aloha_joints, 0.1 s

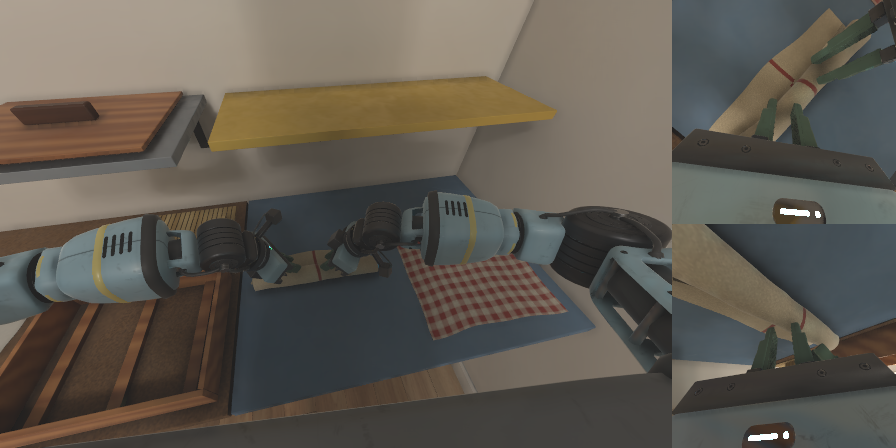R joints 96 31 -94 101 -112 47 9, 512 -21 50, 24 49 -84, -90 43 0, 21. L joints 97 39 -95 110 -121 50 26, 505 68 63, 33 -44 -84, -80 -60 0, 21. Torso joints 438. Base. Head -6 47. Camera 175 -8 550, 68 -7 -73, -10 -100 0
[1.699, 0.682, -1.658, 1.922, -2.112, 0.867, 0.451, 0.19, 1.679, 0.549, -1.643, 1.763, -1.957, 0.828, 0.165, 0.19, 0.438, 0.000, 0.000, 0.000, -0.099, 0.819]

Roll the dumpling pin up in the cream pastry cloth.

[1.684, 0.682, -1.662, 1.933, -2.142, 0.865, 0.472, 0.19, 1.687, 0.509, -1.637, 1.652, -1.884, 0.815, 0.072, 0.19, 0.438, 0.000, 0.000, 0.000, -0.099, 0.819]
